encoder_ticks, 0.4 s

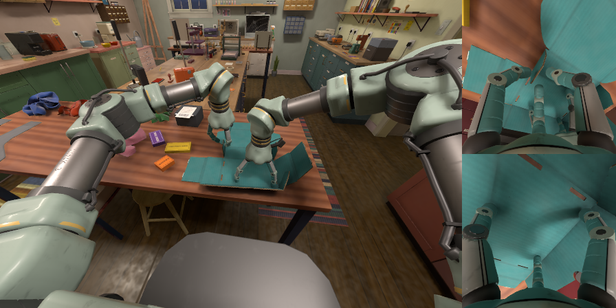R joints 114 8 -126 93 -83 70 48, 494 -24 17, 0 0 -100, -100 -4 0, 137, tips 0 -79 147, 62 43 148, -67 34 148. L joints 95 24 -85 82 -131 113 -4, 594 113 84, 15 -2 -99, 89 -42 14, 29, tips 0 22 147, 20 -12 146, -20 -12 146. Torso joints 285. Base. Camera 109 13 466, 72 10 -68, 14 -99 0
3350,2144,617,3110,1100,2848,2594,137,0,-79,147,62,43,148,-67,34,148,3127,2318,1085,2984,559,3333,2005,29,0,22,147,20,-12,146,-20,-12,146,285,0,0,2048

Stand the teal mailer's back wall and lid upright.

3335,2143,614,3115,1086,2831,2579,140,0,-80,147,67,42,147,-66,36,149,3093,2322,1081,2997,544,3306,2030,15,0,13,147,13,-8,147,-14,-8,146,285,0,0,2048
